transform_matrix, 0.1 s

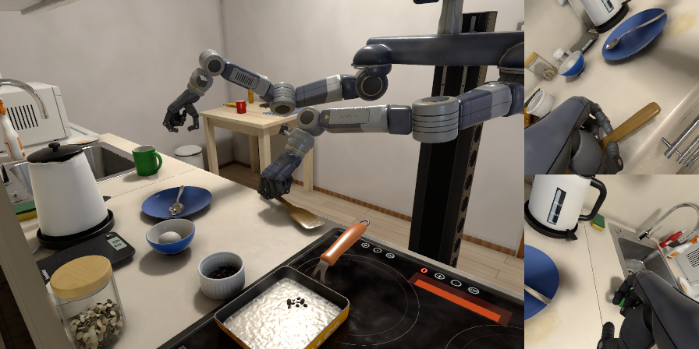R 599 -570 168, -2 -2 -100, 78 -62 -1, 16, tips 17 25 106, 17 69 108, 6 44 74, -10 40 66, -21 39 59. L 536 -228 13, 0 0 -100, -97 25 0, 4, tips 18 -34 105, 19 -59 108, 7 -45 63, -10 -43 56, -22 -42 51. Camera 1151 387 447, -63 -68 -38, -72 69 -6
right matrix: 0.623 0.782 -0.022 0.599 0.782 -0.623 -0.020 -0.570 -0.029 -0.005 -1.000 0.168; gripper: 0.016; thumb: 0.017 0.025 0.106; index: 0.017 0.069 0.108; middle: 0.006 0.044 0.074; ring: -0.010 0.040 0.066; little: -0.021 0.039 0.059
left matrix: -0.253 -0.967 0.002 0.536 -0.967 0.253 -0.003 -0.228 0.003 -0.003 -1.000 0.013; gripper: 0.004; thumb: 0.018 -0.034 0.105; index: 0.019 -0.059 0.108; middle: 0.007 -0.045 0.063; ring: -0.010 -0.043 0.056; little: -0.022 -0.042 0.051

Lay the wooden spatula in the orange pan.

right little: -0.022 0.039 0.059
left matrix: -0.253 -0.967 0.002 0.535 -0.967 0.253 -0.003 -0.229 0.002 -0.003 -1.000 0.016; gripper: 0.000; thumb: 0.018 -0.040 0.103; index: 0.020 -0.051 0.103; middle: 0.007 -0.044 0.063; ring: -0.011 -0.044 0.055; little: -0.021 -0.041 0.051
